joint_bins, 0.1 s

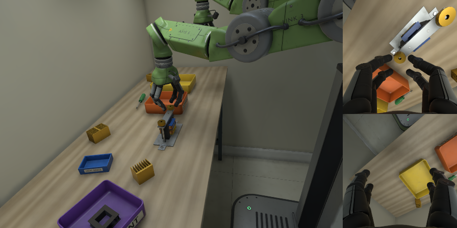R joints 36 -22 92 44 115 153 23, 408 -431 229, 0 0 -100, 55 84 0, 126, tips 18 -74 147, 18 74 147, -18 74 147, -18 -74 147. L joints -29 -13 74 35 38 -112 -69, 475 -25 95, 5 -5 -100, 70 72 0, 33, tips 19 25 147, 18 -24 147, -18 -23 147, -18 23 146. Torso joints 778. Base. Camera 212 621 435, 32 -81 -49, -95 -31 -11

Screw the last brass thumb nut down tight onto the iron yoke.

128 128 128 128 128 128 128 255 128 128 128 128 128 128 128 128 128 128 128 128 128 127 132 122 123 131 173 67 128 128 128 128 128 128 128 128 128 128 129 128 128 128 128 128
